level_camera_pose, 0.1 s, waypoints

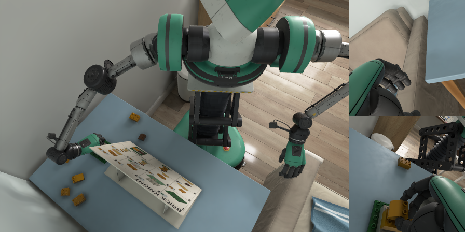R -397 990 370, 7 99 13, 73 -14 67, 14, tips 18 31 124, 25 71 126, 5 49 116, -10 43 56, -22 42 51. L 413 968 251, -4 99 -16, 15 17 97, 46, tips 15 -17 124, 21 -77 125, 4 -78 125, -12 -78 122, -27 -80 109. Base. Camera 1782, -4 89 46, 100 4 0
R401748342507599513573486567014t500500500i500500500m500500500r500500500l500500500 L603742313496599484515517597046t500500500i500500500m500500500r500500500l500500500 B500500500

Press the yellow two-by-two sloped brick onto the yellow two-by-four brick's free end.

R401752342506599513574487566000t501526489i497479494m500502505 L603742313496599484515516597046m500499500l500499500
